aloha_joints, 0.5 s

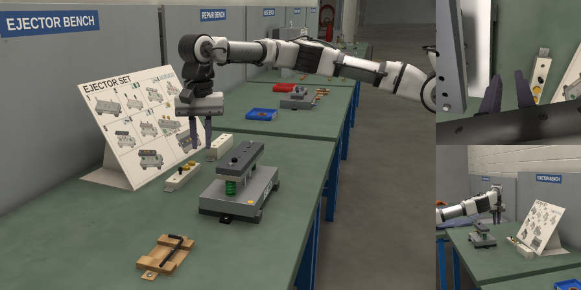R joints -6 102 -88 69 -79 97 -46, 702 411 131, -2 0 -100, 85 53 -2, 21. Torso joints 612. Base. Camera 158 1130 435, 54 -78 -32, -83 -56 -2
[-0.108, 1.778, -1.530, 1.205, -1.373, 1.688, -0.798, 0.19, 0.612, 0.000, 0.000, 0.000]

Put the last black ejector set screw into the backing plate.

[-0.119, 1.725, -1.533, 1.066, -1.443, 1.681, -1.708, 0.19, 0.612, 0.000, 0.000, 0.000]
